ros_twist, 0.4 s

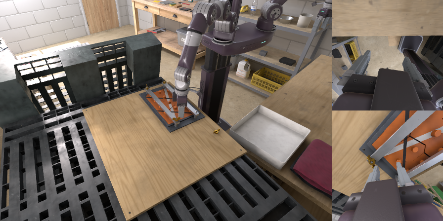R 254 -614 986, 0 0 -100, -86 51 0, 50. L 216 508 1207, 0 0 -100, 0 -100 0, 94. Base. Camera 905 -1067 1672, -66 37 -65, 50 87 -1

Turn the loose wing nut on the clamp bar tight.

right_twist: {linear: {x: 0.019, y: -0.089, z: 0.000}, angular: {x: 0.00, y: 0.00, z: 0.43}}
right_gripper: {position: 0.050}
left_twist: {linear: {x: 0.000, y: 0.000, z: 0.000}, angular: {x: 0.00, y: 0.00, z: 0.00}}
left_gripper: {position: 0.094}
cmd_vel: {linear: {x: 0.000, y: 0.000}, angular: {z: 0.000}}
